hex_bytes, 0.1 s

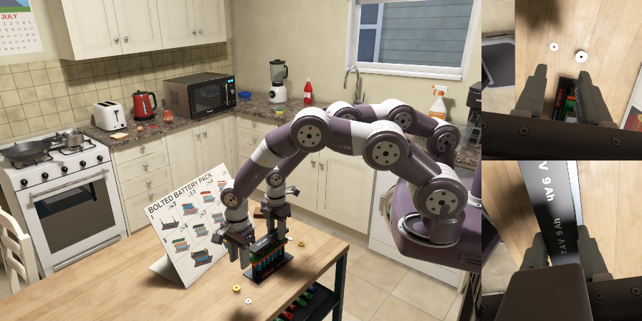R 86 710 990, 1 100 0, -69 1 72, 37. L -40 669 804, 1 100 0, -70 0 72, 36. Base. Camera 831, -2 40 92, 100 5 0

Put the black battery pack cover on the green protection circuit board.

8017FE821800800800AFF8008008008008008009E2800800800
